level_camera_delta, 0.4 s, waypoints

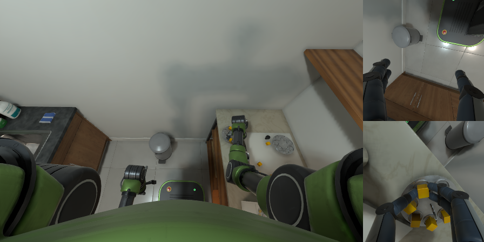R 381 931 370, -12 99 8, -75 -14 65, 17, tips 0 -18 145, 12 16 146, -12 16 146. L -228 869 81, -8 96 28, 4 28 -96, 126, tips 0 75 145, 12 -74 147, -12 -74 147. Base. Camera 1791, 0 87 50, 100 0 0

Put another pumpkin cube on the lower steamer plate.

R500502500500500500502t500499500i500502500m500502500 L500500500i500500500m500500500 B500500500
